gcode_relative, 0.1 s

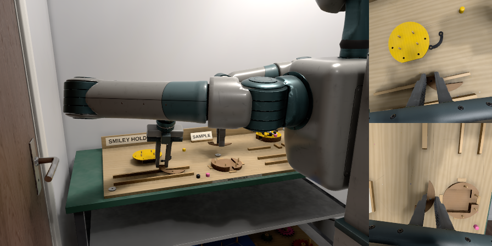R 599 78 894, 1 0 -100, -98 19 -1, 22. L 547 355 862, 28 3 -96, -16 -98 -8, 23. Base. Camera -504 631 1334, 91 -32 -28, -34 -94 -1

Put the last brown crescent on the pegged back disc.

T1 G91 G1 X-13.1 Y-3.0 Z-0.4 A0.1 B0.0 C10.9 S15.7
T2 G91 G1 X0.0 Y0.0 Z0.0 A0.0 B0.0 C0.0 S17.2
